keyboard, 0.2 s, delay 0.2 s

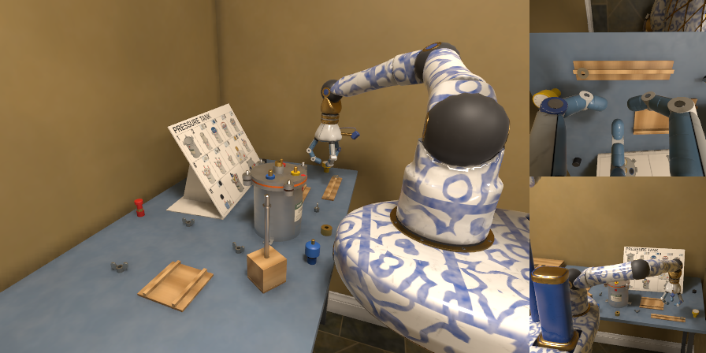R 217 369 1015, -1 100 -1, -78 -2 -63, 31, tips 0 -24 133, 20 11 133, -20 12 132. Base. Camera 453, 0 38 93, 100 0 0

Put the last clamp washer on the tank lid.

> d15 f10 w15
